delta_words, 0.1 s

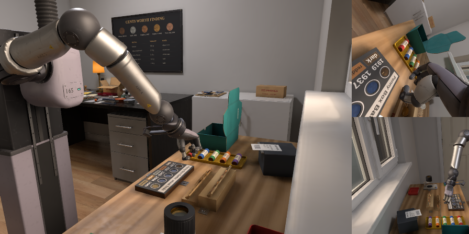R 47 318 743, 25 96 -15, 60 -3 80, 10, tips 15 23 90, 15 55 92, 5 37 62, -9 34 55. Base. Camera 1130, 0 23 97, 100 2 0

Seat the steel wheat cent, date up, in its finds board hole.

R right 52 up 11 near 28 tipnear 7 ccw 3 tipright 10 close 1t500500500i500500500m500500500r500500500 B500500500
